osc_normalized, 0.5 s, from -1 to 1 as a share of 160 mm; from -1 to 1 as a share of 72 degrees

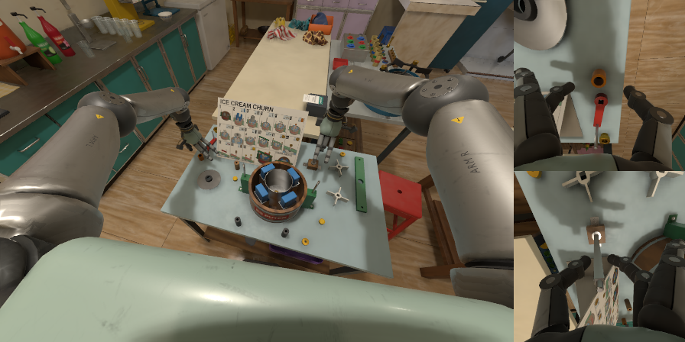R 688 -201 163, -5 1 -100, -99 15 5, 24, tips 0 -22 145, 23 98 133, 0 20 146, -23 99 133. L 653 393 63, -2 -4 -100, 26 96 -4, 75, tips 0 47 145, 23 -96 134, 0 -46 147, -23 -102 129. Base. Camera 128 11 736, 55 8 -83, 14 -99 0

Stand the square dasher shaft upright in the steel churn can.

[0.002, 0.000, -0.033, 0.000, 0.000, 0.000, 0.84, 0.000, 0.031, 0.000, 0.000, 0.000, 0.000, 0.000, -0.035, 0.000, 0.000, 0.000, 0.000, 0.000, 0.000, 0.000, 0.000, 0.000, 0.000, -0.21, 0.000, 0.000, 0.000, 0.000, 0.000, 0.000, 0.000, 0.000, 0.000, 0.000, 0.000, 0.000, 0.000, 0.000, 0.000]
